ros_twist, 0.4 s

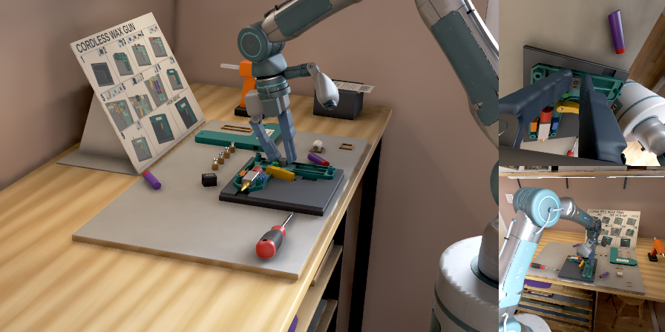R 499 -258 54, -28 0 -96, -96 3 28, 18. Base. Camera 201 1349 628, 22 -91 -35, -97 -25 5

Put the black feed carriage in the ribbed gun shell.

twist: {linear: {x: 0.068, y: 0.056, z: 0.064}, angular: {x: -0.01, y: 0.02, z: 0.32}}
gripper: {position: 0.030}
cmd_vel: {linear: {x: 0.000, y: 0.000}, angular: {z: 0.000}}
